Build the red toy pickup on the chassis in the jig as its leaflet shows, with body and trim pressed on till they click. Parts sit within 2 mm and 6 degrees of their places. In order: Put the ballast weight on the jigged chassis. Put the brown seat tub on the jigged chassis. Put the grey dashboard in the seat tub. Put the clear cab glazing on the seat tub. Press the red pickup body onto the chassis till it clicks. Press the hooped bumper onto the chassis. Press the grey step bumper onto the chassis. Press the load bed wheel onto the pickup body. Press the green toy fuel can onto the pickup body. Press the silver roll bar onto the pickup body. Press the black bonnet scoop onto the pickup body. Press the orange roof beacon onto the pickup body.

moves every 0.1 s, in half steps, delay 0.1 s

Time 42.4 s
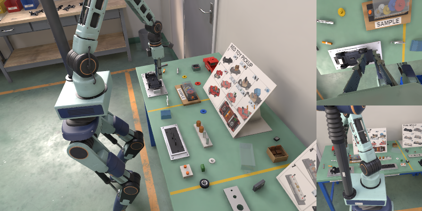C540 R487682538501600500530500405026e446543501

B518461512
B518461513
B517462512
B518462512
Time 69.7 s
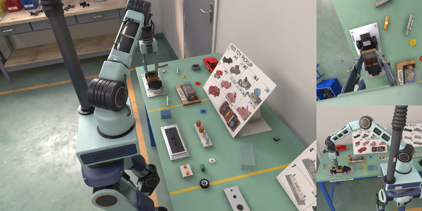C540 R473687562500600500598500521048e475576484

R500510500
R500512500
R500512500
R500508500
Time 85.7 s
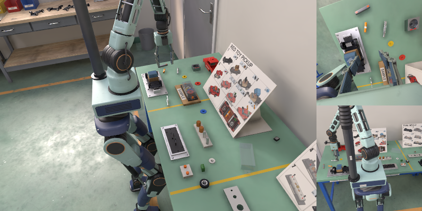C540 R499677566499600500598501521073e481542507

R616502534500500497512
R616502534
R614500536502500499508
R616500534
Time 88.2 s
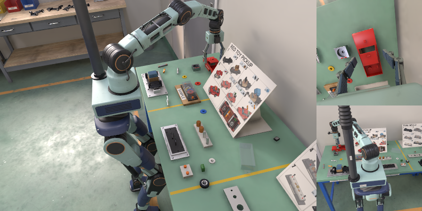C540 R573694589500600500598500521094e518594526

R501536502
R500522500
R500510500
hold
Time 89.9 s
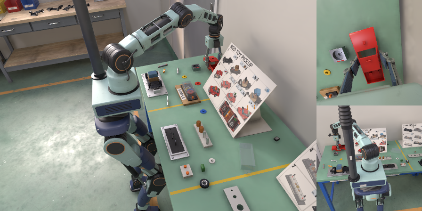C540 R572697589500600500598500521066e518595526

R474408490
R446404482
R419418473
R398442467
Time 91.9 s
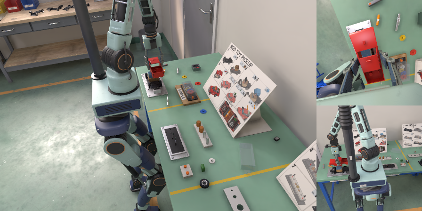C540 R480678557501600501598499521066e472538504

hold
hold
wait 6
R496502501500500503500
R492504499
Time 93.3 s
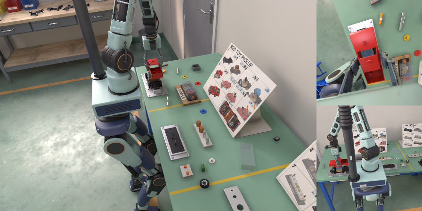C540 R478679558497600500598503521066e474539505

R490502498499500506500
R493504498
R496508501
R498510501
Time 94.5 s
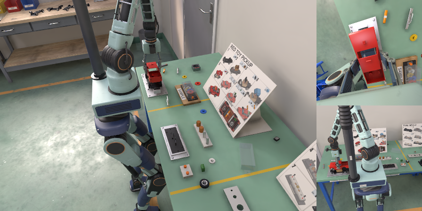C540 R476685557494600499598506521068e477542509

R500510500
R499508498
hold
R497500500
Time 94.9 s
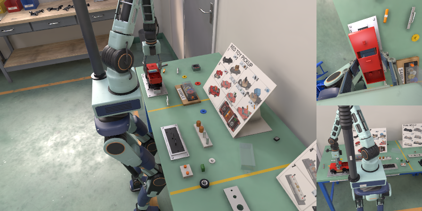C540 R476687557494600499598506521070e478543511

R498500501
R500502500
R500504500500498497500
R500508500501498494500
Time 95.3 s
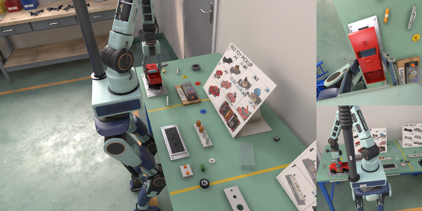C540 R476687557495600499598505521071e478543511

R497508500501500492504
R499508498502500493500
R500508500502500496500
R501510502
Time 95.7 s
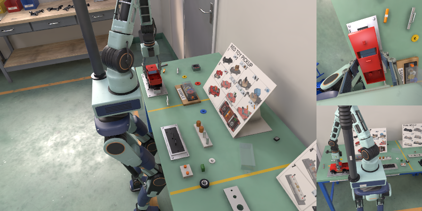C540 R475689557499600500598501522071e474543513

R500510503
R500508503
R498508501
R500510500
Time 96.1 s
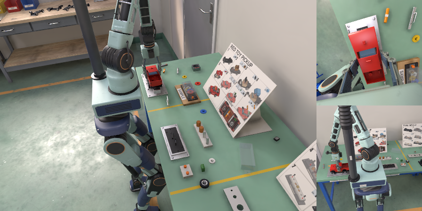C540 R475691557500600500598500522071e475544516

R500512500
R499510498
R499508498
R502506499
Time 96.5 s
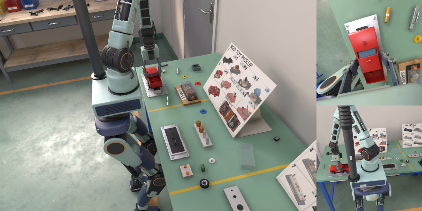C540 R475694557500600500598500522071e475545518

hold
hold
hold
R500502500
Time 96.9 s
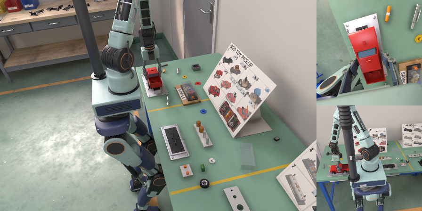C540 R475694557500600500598500522071e475546518

R500506500
R500510500
R500514500
R500518500
R500522500
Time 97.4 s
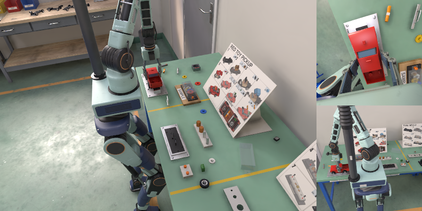C540 R475695557499600500598501522071e476546518

R500522500
R500526500
R501502502
hold
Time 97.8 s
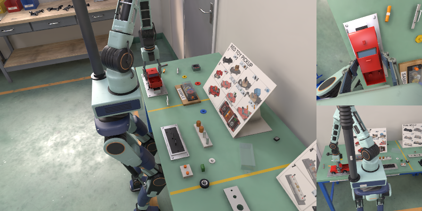C540 R475696557500600501598500522071e476546520

hold
hold
R500500500
hold
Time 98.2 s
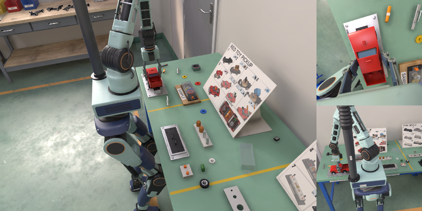C540 R475696557500600501598500522071e475546519

R500500500500500500490
R500502500
R500508500
R500512500
R500516500497500500500
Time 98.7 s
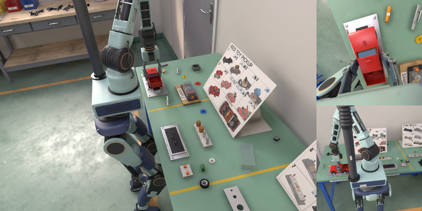C540 R475696557500600501598500522070e475546520

R500520500
R500524500
R500528500
R501502502
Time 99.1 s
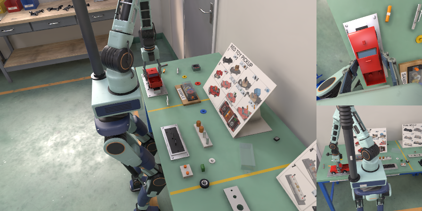C540 R475696558500600500598500522070e476547520

hold
hold
R500504500
hold
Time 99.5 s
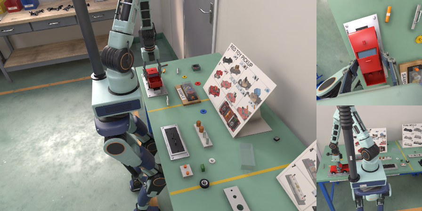C540 R475696558500600501598500522070e475546519

hold
R500496497
R500486497
R500478500
R500476503
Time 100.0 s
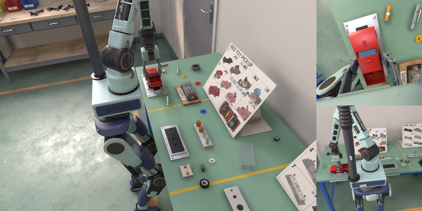C540 R475694557500600500598500522070e475545518

R500476500
R500474500
R500474500
R500476500
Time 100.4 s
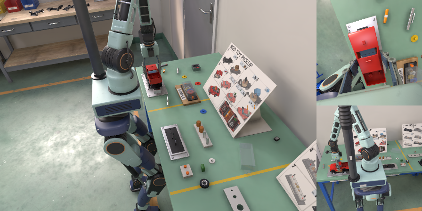C540 R475689557500600500598500522070e474542513

R500476500
R500474500
R500474500
R503478500
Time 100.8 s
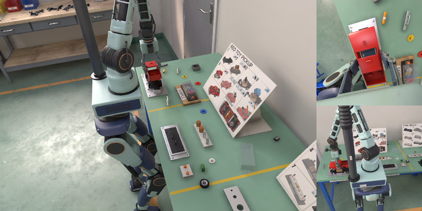C540 R475683557500600500598500522070e472540508

R511484501
R520492499498502501504
R523496499
R518496500
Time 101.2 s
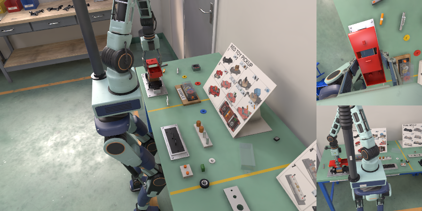C540 R478679557500600500598500522071e472538505

R510498500499500498500
hold
hold
hold
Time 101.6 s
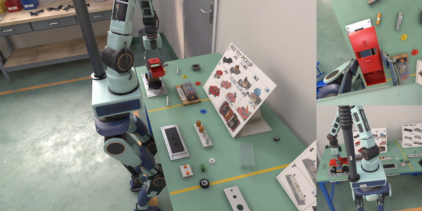C540 R480679557500600499598500521071e472539505

R500500500
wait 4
R498502501
R496504501501500502500
R493506501
R492506499503500503500
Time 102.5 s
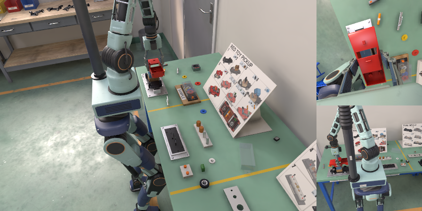C540 R480679558499600500598501521071e473539506

R492504499503500503500
R492502499503500503500
R490502500503500503500
R490504500501500504500
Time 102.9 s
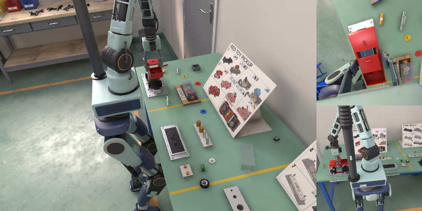C540 R478680557497600501598502521071e473539505

R492506499
R493506501501500502500
R496506501
R497508500501500502500
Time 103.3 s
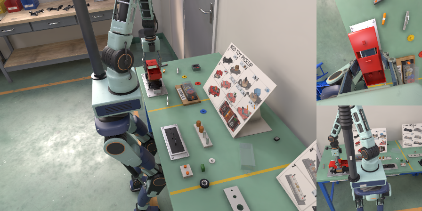C540 R476681557495600502598504521071e474539506

R499510498
R500512500
R500512500
R500510500
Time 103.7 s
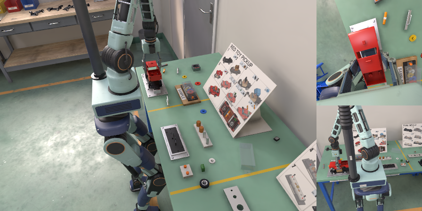C540 R476684557495600502598505521071e476541508

R500510500
R500510500
R500510500
R500510500
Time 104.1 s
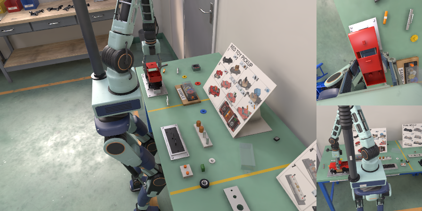C540 R476686557495600502598505521071e476541509

R500510500
R500510500
R499508498
hold
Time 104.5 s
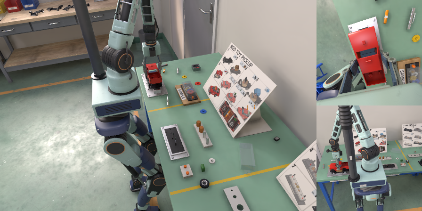C540 R476688557495600502598505521071e477543511

R497500500
hold
R500502500
R500506500500500497500
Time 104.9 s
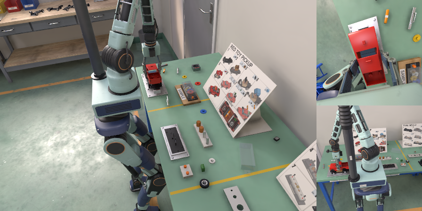C540 R475689557495600502598505521071e477543511

R500508500501500494500
R497512500499500493500
R499514498501500494500
R500512500
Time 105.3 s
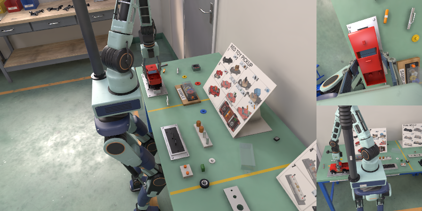C540 R475690557499600503598500521071e474543513

R500508500
R500508503
R498510504
R500510503
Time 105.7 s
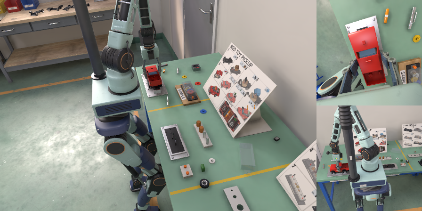C540 R475693558500600503598500521071e474544516

R501510502
R502510499
R500510497
R499508498
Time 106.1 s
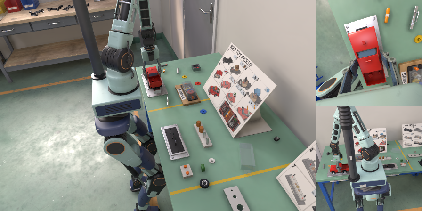C540 R475695558500600503598499521071e474545518

R500506500
hold
R500500500
hold
hold
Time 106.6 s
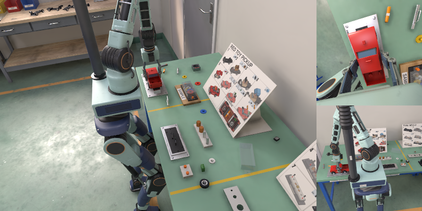C540 R475696557500600503598499521071e474546519

R500502500
R500506500
R500510500
R500514500
R500518500
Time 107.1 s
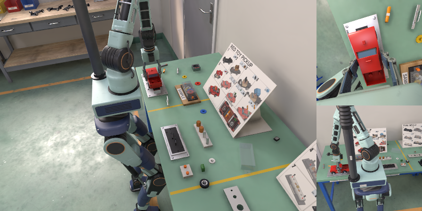C540 R475696557500600504598499521071e474546520

R500522500
R500526500
R501500502
hold
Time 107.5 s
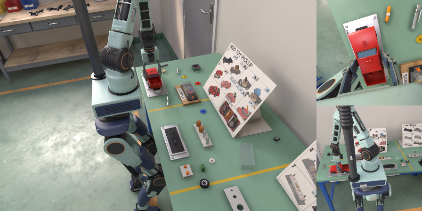C540 R475697557500600504598499521071e474546520

hold
hold
hold
hold
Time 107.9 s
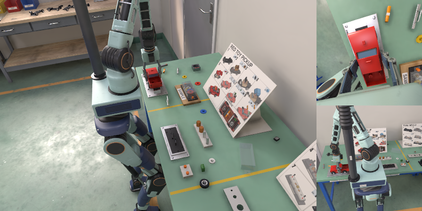C540 R475697557500600503598499521071e474546520

hold
R498500501500500500515
hold
hold
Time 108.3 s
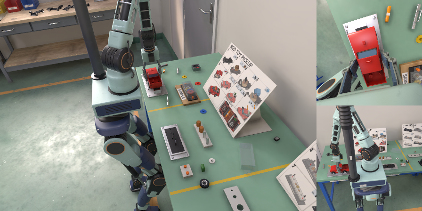C540 R475697558500600503598499521076e474546520

hold
R500500497
hold
R500500500
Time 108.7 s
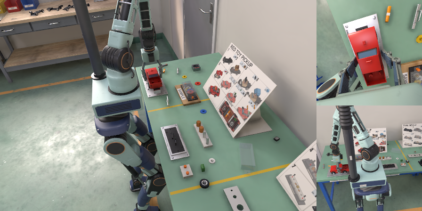C540 R475697557500600503598499521086e474546520

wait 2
R500490500
R500476500
R500452500
R504434502500498500500
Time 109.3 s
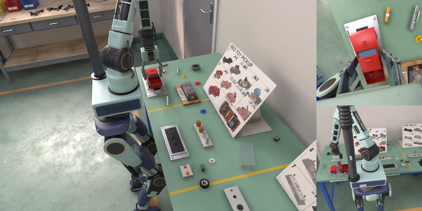C540 R475694558500600503598499521086e474545517

R525428518500490500500
R548434536498478501500
R559458544497460503500
R561484546497446500500
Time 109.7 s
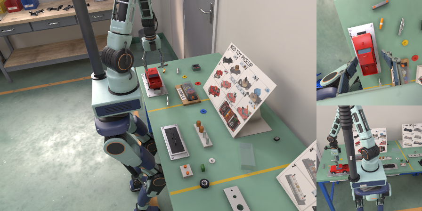C540 R480679561500600503596499529086e473539506

R559498544499440498500
R555500543499438498500
R553502539500438500500
R553504539500438500500
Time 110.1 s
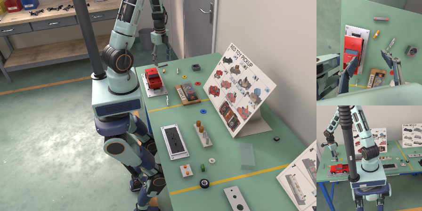C540 R493677571499600501574500567086e484545509

R553508539499440498500
R554514541500440497500
R555528543500440497500
R554542541500446497500
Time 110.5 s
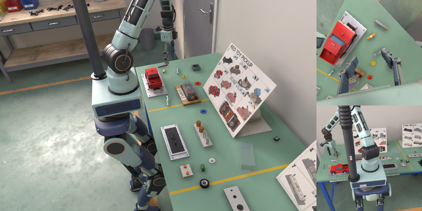C540 R505678580499600500535500594086e496553512

R542558533502466499500
R525564518502486499500
R511550507502496499500
R503532503
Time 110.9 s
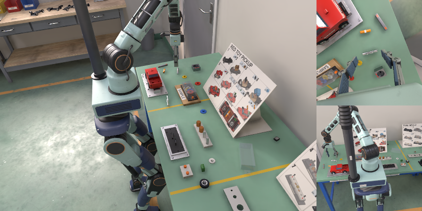C540 R514690587499600500508500600086e505566519

R498514501
hold
hold
hold
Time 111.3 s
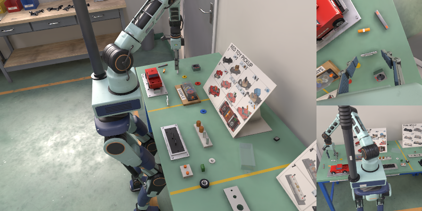C540 R514694588500600500508500600086e506568520

hold
R499510498
R496522498
R494534499500502500500
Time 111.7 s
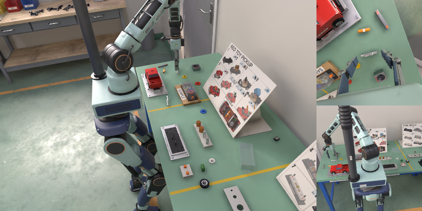C540 R514697588500600500508500600086e506569521

R493540498500504500500
R496536498
R499524498
R500512500
